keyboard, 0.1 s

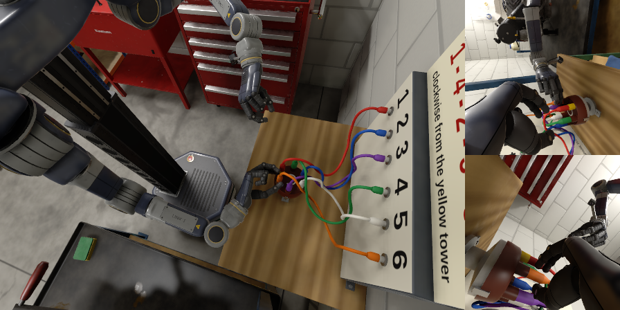R 54 651 222, 98 5 22, -21 -12 97, 24, tips 13 28 123, 24 66 125, 7 68 125, -10 42 57, -22 41 52. L 31 553 392, 59 66 -46, 61 0 79, 27, tips 15 -26 124, 24 -68 125, 6 -68 125, -10 -40 66, -22 -39 59. Base. Camera 1586, -11 90 43, 99 13 0

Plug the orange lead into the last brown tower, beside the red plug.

R> z4 thumb 1 1 0 middle 0 -1 0 ring 0 -1 2 little 0 0 1
